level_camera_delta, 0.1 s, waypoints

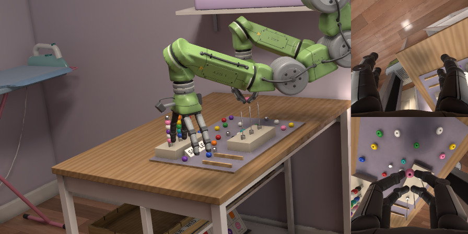R 202 532 2053, 0 100 1, 99 1 -16, 15, tips 18 -14 146, 18 16 147, -18 9 144, -18 -8 144. L -14 519 1580, 1 100 0, -43 0 90, 126, tips 18 74 147, 18 -74 147, -18 -74 147, -18 74 147. Base. Camera 676, -3 27 96, 99 11 0

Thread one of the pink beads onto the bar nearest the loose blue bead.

R485478428499478499487t500507498i500490497m500499500r500500500 L500500500500500501500 B500500500
